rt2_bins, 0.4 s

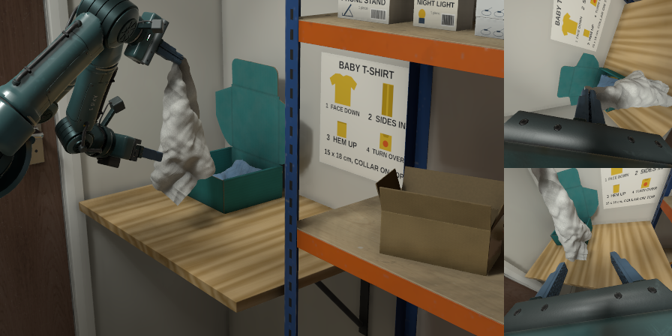R 470 27 266, 85 31 -42, 34 -94 -1, 80. L 632 136 442, 83 4 -56, -56 -5 -83, 2. Base. Camera -267 -1405 754, 56 77 -31, 81 -59 -1

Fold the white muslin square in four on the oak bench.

0 128 128 129 128 127 129 69 129 128 128 129 128 127 255 128 128 128
